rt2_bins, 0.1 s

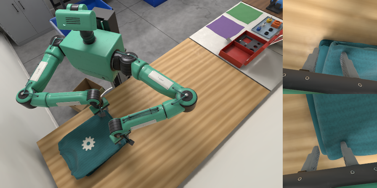R 334 147 900, 0 0 -100, 88 -47 0, 48. L 448 346 900, 0 0 -100, 87 -49 0, 48. Base. Camera 647 615 1900, -45 -24 -86, -37 93 -7

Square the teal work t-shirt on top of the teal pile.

0 128 128 128 128 128 128 144 128 128 128 128 128 128 144 128 128 128
